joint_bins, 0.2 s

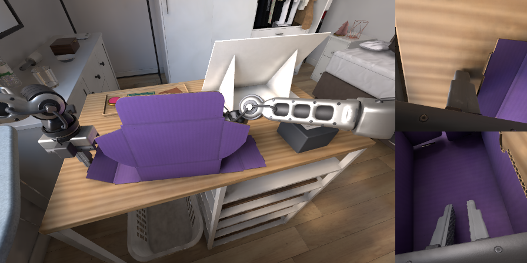R joints 75 44 -94 97 -69 43 -52, 451 -56 838, 3 69 -72, 100 -2 2, 19. L joints 105 49 -124 99 -83 66 44, 451 261 836, 0 -1 -100, -3 -100 1, 0. Torso joints 363. Base. Head -8 44. Camera 120 -12 1240, 71 -10 -69, -14 -99 0

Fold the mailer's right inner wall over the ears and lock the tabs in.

128 128 128 128 128 128 128 46 126 127 131 129 131 125 129 0 128 128 128 128 128 128
